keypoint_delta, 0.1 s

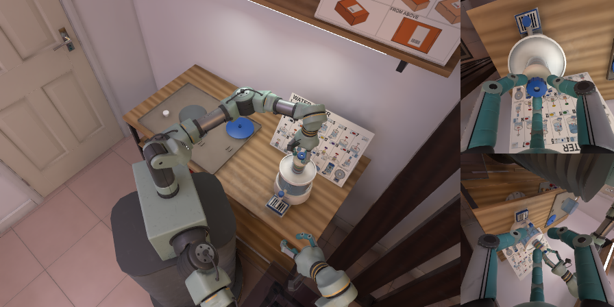R 193 970 334, -28 64 71, -23 -77 60, 40, tips 0 -28 147, 24 14 147, -24 14 147. L 278 996 712, 0 100 0, -92 0 40, 38, tips 0 27 147, 24 -13 147, -23 -14 146. Base. Camera 1268, -1 81 59, 100 2 0

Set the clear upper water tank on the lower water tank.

R500500500501503498499497503t500499501i500500500m499500500 L501500501497501492502501507t500500500i500501500m500500500 B500500500
